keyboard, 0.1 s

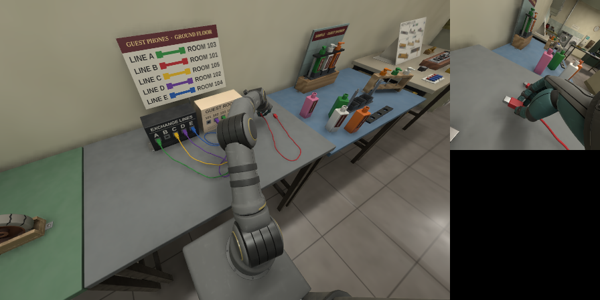R 190 530 714, -15 93 33, 91 0 42, 9, tips 12 28 104, 18 50 106, 4 50 105. Base. Camera 580, 0 75 66, 100 0 0

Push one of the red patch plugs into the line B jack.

> a18 r6 s12 x9 thumb 0 2 0
